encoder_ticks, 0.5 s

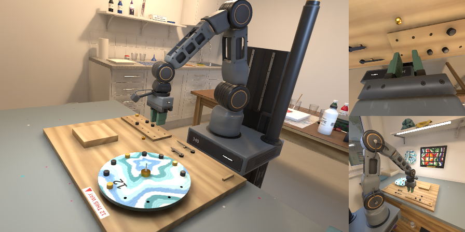R joints 20 5 133 0 42 -20, 358 -106 85, 0 0 -100, 0 -100 0, 26. Torso joints 486. Base. Camera 858 517 393, -64 -69 -33, -75 65 12
2271,2107,3559,2051,2528,1822,26,486,0,0,2048

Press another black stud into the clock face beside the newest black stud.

2406,2139,3558,2043,2496,1693,26,486,0,0,2048
